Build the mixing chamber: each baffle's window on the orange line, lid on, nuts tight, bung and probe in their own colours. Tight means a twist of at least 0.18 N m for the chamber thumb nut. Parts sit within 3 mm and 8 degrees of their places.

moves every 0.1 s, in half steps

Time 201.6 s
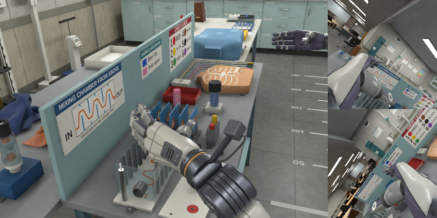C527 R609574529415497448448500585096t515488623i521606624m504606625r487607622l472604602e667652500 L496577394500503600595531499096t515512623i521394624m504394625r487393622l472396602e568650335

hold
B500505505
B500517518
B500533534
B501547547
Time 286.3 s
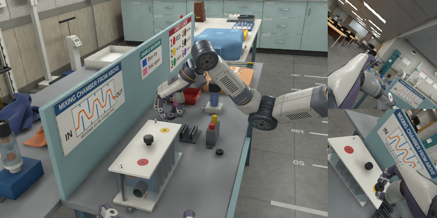C527 R497615468500599514400500500020t514527624i523562626m507562625r490543556l478542551e577624480 L490577325475504597592531523096t515512623i521394624m504394625r487393622l472396602e575650284

R421512414
R422516416
R423516413
R424516415
R425514416
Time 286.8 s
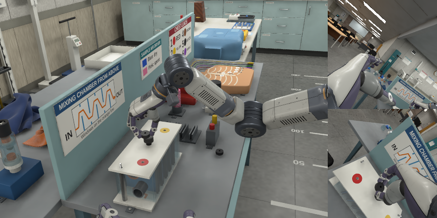C527 R477619446500599514400500500020t514527624i523562626m507562625r490543556l478542551e561621465 L490577325475504597592531523096t515512623i521394624m504394625r487393622l472396602e575650284

R425516416
R429516421
R446526441
R468532467
R489526488
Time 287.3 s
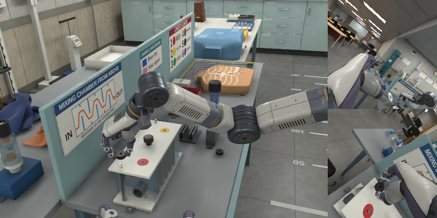C527 R462625429500599515400500500020t514527624i523562626m507562625r490543556l478542551e552617450 L490577324475503597592531523096t515512623i521394624m504394625r487393622l472396602e575650284

hold
hold
R500500500
hold
R498502501
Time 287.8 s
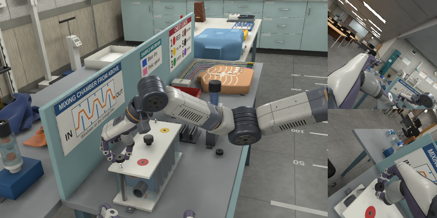C527 R462626429500599514400500500020t514527624i523562626m507562625r490543556l478542551e553617450 L490577325475503597592531523096t515512623i521394624m504394625r487393622l472396602e575650284

R498506501501502502500
R499510498
R499512498
R499512498
R500514500
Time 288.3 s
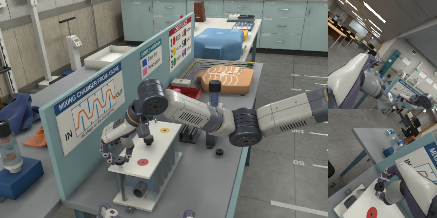C527 R461628429499599515400499501020t514527624i523562626m507562625r490543556l478542551e553619450 L490577325475503597592531523096t515512623i521394624m504394625r487393622l472396602e575650284

R500512500
R500510500
R500508500
hold
hold
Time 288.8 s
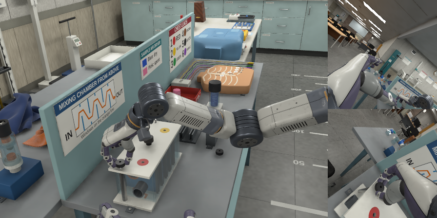C527 R461630429499599515400499501020t514527624i523562626m507562625r490543556l478542551e554620450 L490577325475503597592531523096t515512623i521394624m504394625r487393622l472396602e575650284

hold
R498502501492500499500t501510497i500495498m499495498
R495500504483500500500t500501500i500499500m500499500
R494500505477500500500t500498500i500502500m500502500
R495500504480500500500t500497500i499505500m501505500
R497500502t501493499i500512500m500511500r500499502l500499501
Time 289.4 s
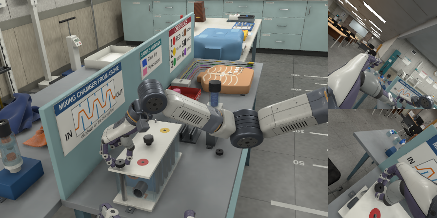C527 R461630429499600502400499501026t514523625i523564625m506564625r490543556l478542551e554620451 L490577325475503597592531523096t515512623i521394624m504394625r487393622l472396602e575650284

R497500502496500501500t501490499i500512500m500512500r500498504l500499504
Rt501493500r500499503l500499503
Rt501499500r500499506l501499505
hold
R496500501r500500504l500500503
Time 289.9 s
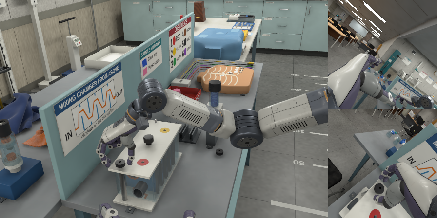C527 R460630429499600500400499501045t515516624i523576625m506576625r490541563l478540557e555621451 L490577325475503597592531523096t515512623i521394624m504394625r487393622l472396602e575650284

R487502500r500500502l500500502
R480502493r500500502l501499502
R476500481l501500501
R475500476t500504500l501500501
R470500480
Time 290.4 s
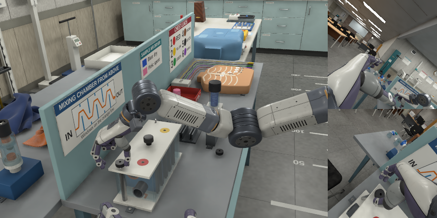C527 R456630427500600500400500501053t514509624i523576625m506576625r490541566l479539559e552618448 L490577325475503597592531523096t515512623i521394624m504394625r487393622l472396602e575650284

R466502495t502512500
R466500511t500514500
R475502526t498514499
R488500534t495509499r500499500
R503500538t494505499
